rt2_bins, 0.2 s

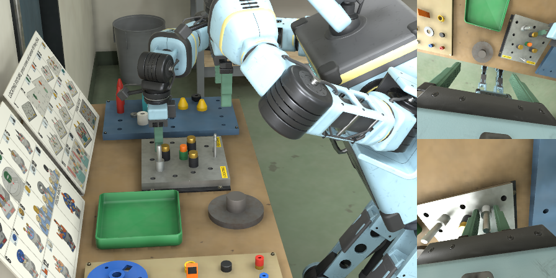R 537 -92 25, 0 -1 -100, 0 -100 1, 32. L 401 163 281, 0 0 -100, 0 -100 0, 110. Base. Camera 541 1476 855, -7 -88 -46, -100 9 0

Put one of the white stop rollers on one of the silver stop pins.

0 128 128 135 128 128 128 181 128 128 128 128 128 128 0 128 128 128
